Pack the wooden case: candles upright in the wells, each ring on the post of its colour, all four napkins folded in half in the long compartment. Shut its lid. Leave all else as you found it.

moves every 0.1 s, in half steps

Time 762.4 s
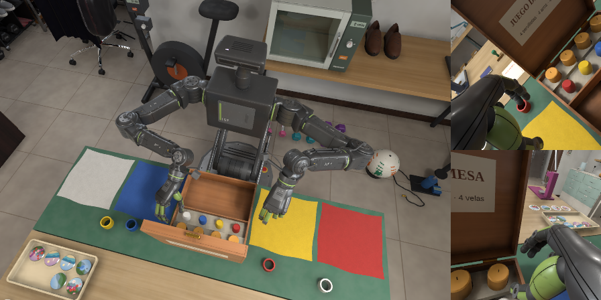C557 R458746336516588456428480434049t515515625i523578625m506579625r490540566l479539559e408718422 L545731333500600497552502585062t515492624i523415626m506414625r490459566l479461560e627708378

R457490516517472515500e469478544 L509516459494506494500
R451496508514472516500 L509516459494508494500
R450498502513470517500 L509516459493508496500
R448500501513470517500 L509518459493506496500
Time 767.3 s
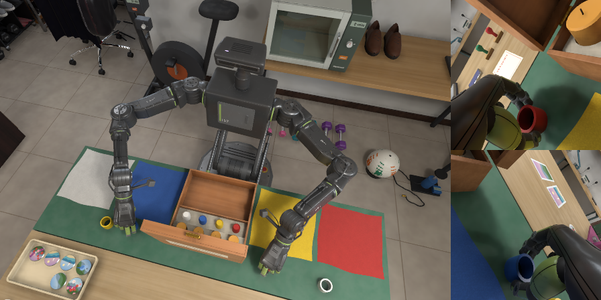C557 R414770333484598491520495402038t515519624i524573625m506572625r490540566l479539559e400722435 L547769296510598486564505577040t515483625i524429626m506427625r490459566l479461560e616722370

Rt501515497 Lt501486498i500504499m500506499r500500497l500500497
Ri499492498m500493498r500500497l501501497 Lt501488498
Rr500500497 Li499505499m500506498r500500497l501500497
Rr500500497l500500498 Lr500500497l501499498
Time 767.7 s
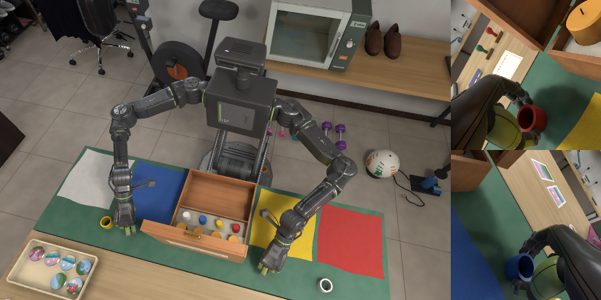C557 R414770333484598491520495402037t515520624i524572625m506572625r490540562l479540555e400722435 L547769296510598486564505577037t515480624i524428626m506428626r490459563l479460557e616722370

Ri499493499r500500497l500500498 Ll501499498
Lr500500497l500500498
Rr500501497l500501498
R499494502 L500496500i500505499r500500497l500500498
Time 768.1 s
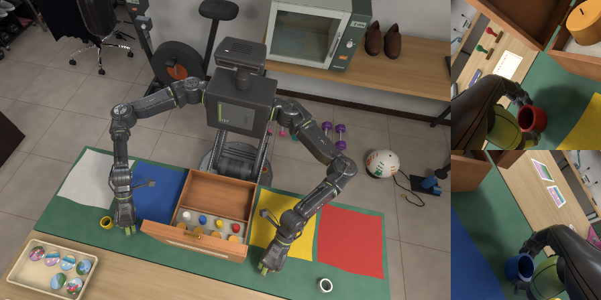C557 R414770333484598491520495402037t515520624i524572625m506572625r491540558l479540553e400722435 L547769296510598486564505577037t515481624i523429625m506428625r490460560l479460554e616722370

R500478504 L501484503
R504460509501498498500i499492499r499501499l500501499 L500468504
R516446512501496498500 L499454509r499499498l500499498
R531444514499494497500e499476506 L498448515501502498500
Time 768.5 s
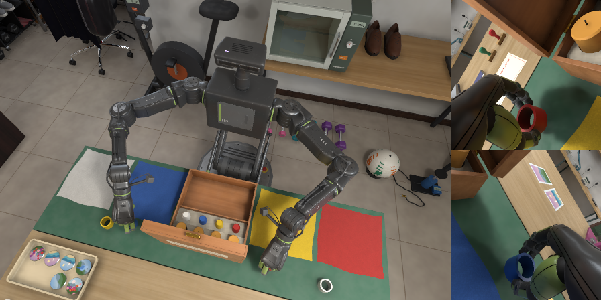C557 R415763334485599492521495402037t515520624i524572625m506572625r490541557l478541551e399720436 L547763296510598485564505577037t515481624i524429625m506428625r490459557l479459552e617721370

R555452517499490497500r500501499e500478500 L491454527501506498500
R572464520501486498500e502484497 L483460539500512500500r500498499
R580468518500482500500e504486493 L480468549500514500500
R580468518500482500500 L479468550500514500500
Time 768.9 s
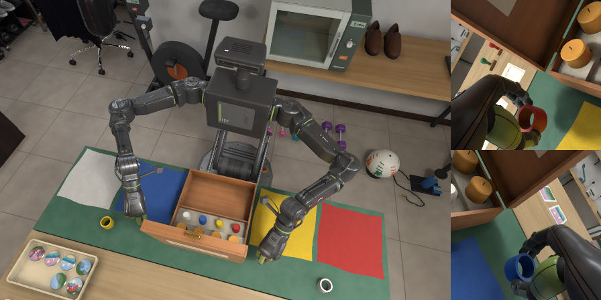C557 R429755338487599490531494405037t515520624i524572625m506572625r490542556l478542551e399716436 L544755304510598485570504572037t515481624i524429625m506428625r490457556l478459551e618717371

R580468518500484500500 L476470551500514500500
R580470518500484500500 L476472551502514501500e506482506
R581474514500484500500e516488474 L475472553502514501500e503484502
R582480508503484499500e519484469 L474472550501514498500e500490500
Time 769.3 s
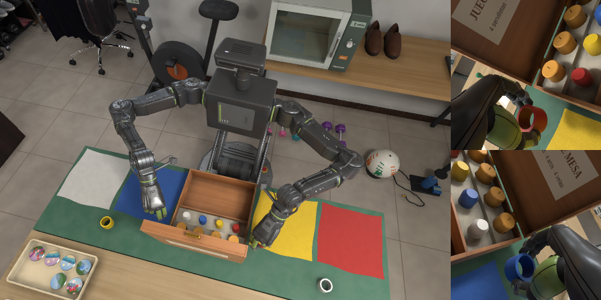C557 R446749342488599489542495410037t515520624i524572625m506572625r490542556l478542551e401714433 L538749315508598484577504564037t515481624i524429625m506428625r490457556l478459551e620715372

R585484498500482500500e522488464 L467478543500518500500e493492496
R586496494500482500500e528494458 L457488540500520500500
R585494491500482500500 L449488534500520500500
R582494492501484498500 L446490531500520500500
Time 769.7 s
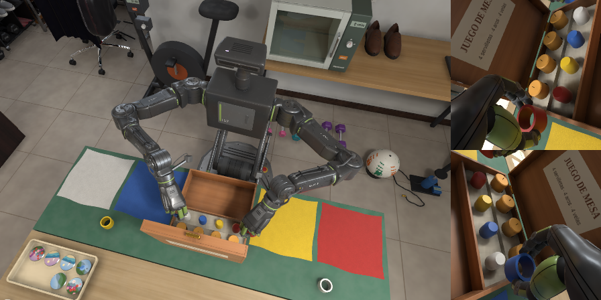C557 R465747340489599488554495416037t515520624i524572625m506572625r490542556l478542551e407711424 L529746323506598483585504553037t515481624i524429625m506428625r490457556l478459551e617713371

R582494492498484499500 L449494530502520501500
R580498492498484499500 L453500528502518501500
R565506493500488500500 L463510519500512500500
R545516492500492500500 L473518509500506500500
